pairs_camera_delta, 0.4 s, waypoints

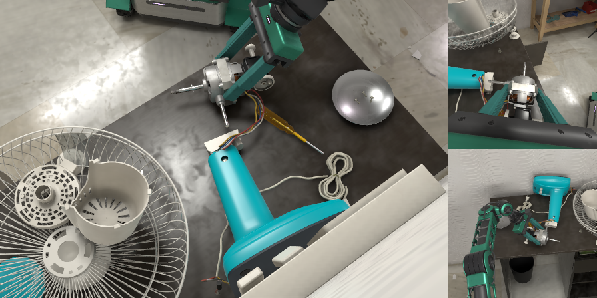R 6 -136 946, -58 50 65, -21 -86 47, 73. Camera 901, 0 -35 -94

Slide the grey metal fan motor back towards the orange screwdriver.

position x=+10 y=-10 z=+0 rotation rx=+1.3 ry=-6.7 rz=-15.4 grip=-10
